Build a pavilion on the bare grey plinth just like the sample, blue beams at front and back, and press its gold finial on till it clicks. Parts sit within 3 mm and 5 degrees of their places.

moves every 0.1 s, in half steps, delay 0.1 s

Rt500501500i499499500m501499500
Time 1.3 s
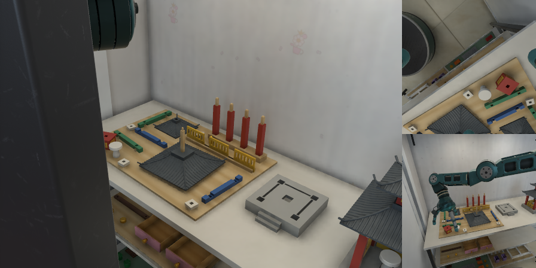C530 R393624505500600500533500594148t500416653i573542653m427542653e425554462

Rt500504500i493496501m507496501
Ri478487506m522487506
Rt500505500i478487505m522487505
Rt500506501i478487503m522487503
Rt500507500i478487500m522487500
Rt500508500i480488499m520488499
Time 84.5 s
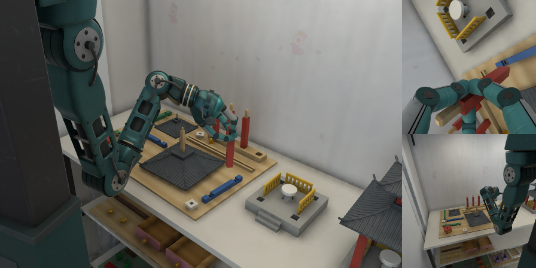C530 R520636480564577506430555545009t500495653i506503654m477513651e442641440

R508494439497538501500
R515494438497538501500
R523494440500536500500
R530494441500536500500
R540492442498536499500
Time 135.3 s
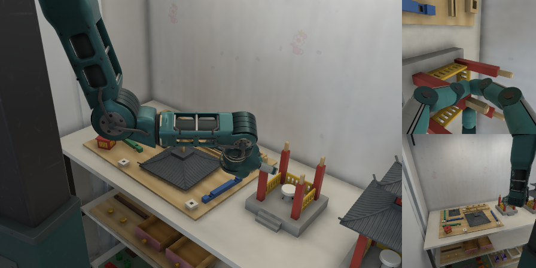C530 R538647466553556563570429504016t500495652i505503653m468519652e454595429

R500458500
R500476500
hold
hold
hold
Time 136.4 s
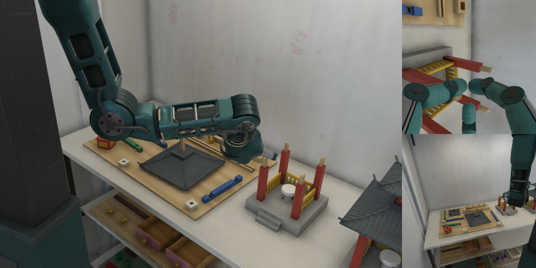C530 R538638465553556563570429504019t500486650i507504653m473515655e453595429

Rt500489501m506497500
Rt500488502m507496500
Rt500487502m507496500
Rt500487501m508496498
Rt500488500m509495497
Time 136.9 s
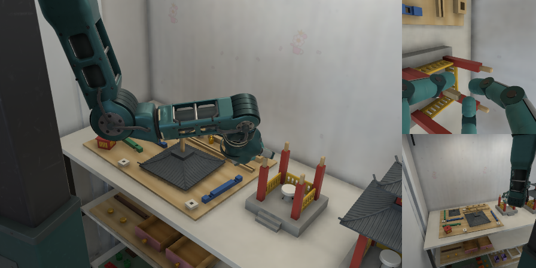C530 R538638465553556563570429504023t500470652i507504653m481511656e453595429

Rt500490500m509495497
hold
R496492500497494501500
R490486502494488499500
R484490501488478496500
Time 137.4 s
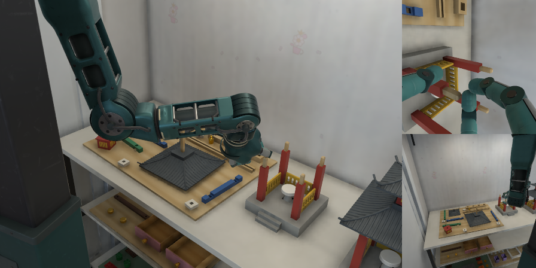C530 R537637465551557564570429507025t500456653i507504653m492505653e454595429

R477500502486472497500
R475504501484468496500
R474508503482468496500
R474512503482466496500
R474514503483466494500
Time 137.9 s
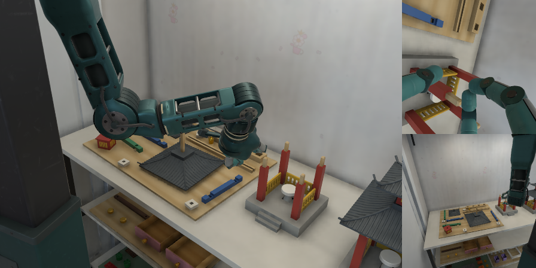C530 R530638466535565567562430536025t500456653i508504653m492505653e455594430

R475514501483468494500
R475516501483468494500
R474516503480468495500
R474516503480470495500
R473516504482470496500
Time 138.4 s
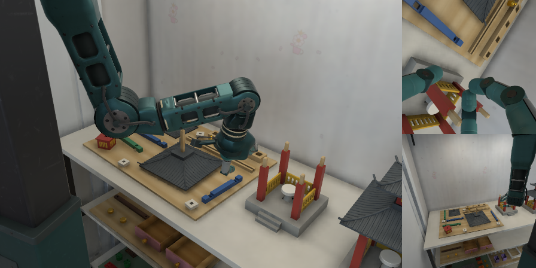C530 R523642466520574565545434561025t500456653i508504653m492505653e454594431

R473516504482468496500
R474516503480468495500
R474516503479470496500
R474514503479470496500
R474514503479468498500
